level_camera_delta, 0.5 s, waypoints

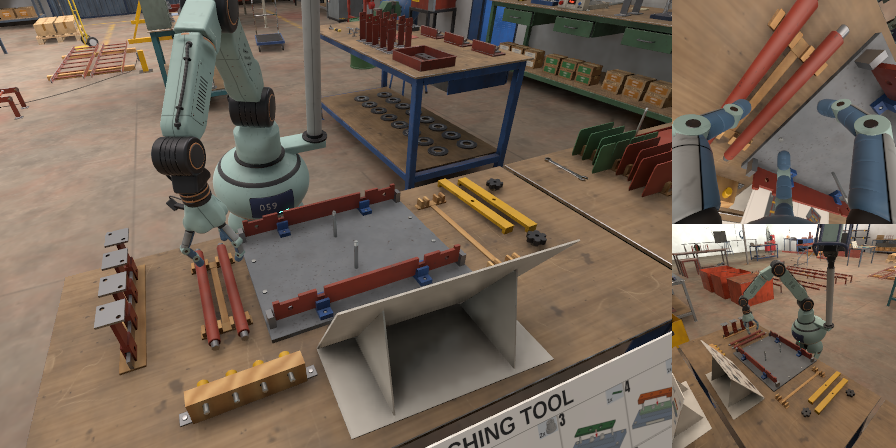R -288 569 702, 8 99 8, 83 -11 55, 84, tips 0 -50 146, 43 25 147, -43 25 146. Base. Camera 676, -2 58 81, 100 4 0

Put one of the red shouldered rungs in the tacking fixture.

R464531461498522499501t500500500i499500500m501500500 B500500500
